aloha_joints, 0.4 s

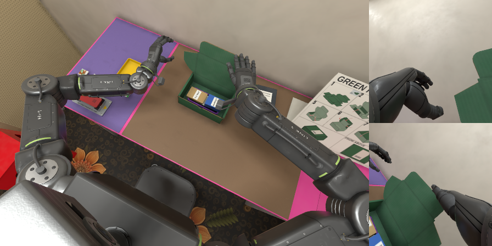R joints 106 45 -104 116 40 -51 75, 580 -78 1048, 39 14 -91, 86 31 41, 23, tips 47 87 62, 22 119 83, 3 126 89, -15 119 85, -33 104 71. L joints 66 57 -86 109 -32 -54 136, 639 205 999, 83 -33 -46, -56 -37 -74, 50, tips 12 -8 105, 17 -71 106, 3 -70 105, -11 -71 102, -23 -72 92. Torso joints 682. Base. Camera 208 -53 1556, 29 12 -95, 44 -90 2
[1.157, 0.989, -1.501, 1.909, -0.552, -0.937, 2.380, 0.62, 0.012, -0.008, 0.105, 0.017, -0.071, 0.106, 0.003, -0.070, 0.105, -0.011, -0.071, 0.102, -0.023, -0.072, 0.092, 1.854, 0.779, -1.814, 2.025, 0.704, -0.895, 1.312, 0.29, 0.047, 0.087, 0.062, 0.022, 0.119, 0.083, 0.003, 0.126, 0.089, -0.015, 0.119, 0.085, -0.033, 0.104, 0.071, 0.682, 0.000, 0.000, 0.000]

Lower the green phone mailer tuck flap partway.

[1.105, 0.918, -1.447, 1.840, -0.625, -1.074, 2.507, 0.62, 0.012, -0.008, 0.105, 0.017, -0.071, 0.106, 0.003, -0.071, 0.105, -0.011, -0.071, 0.102, -0.023, -0.072, 0.092, 1.805, 0.556, -1.760, 1.828, 0.628, -0.989, 1.408, 0.30, 0.047, 0.087, 0.062, 0.022, 0.121, 0.081, 0.003, 0.128, 0.087, -0.015, 0.122, 0.082, -0.034, 0.105, 0.070, 0.682, 0.000, 0.000, 0.000]
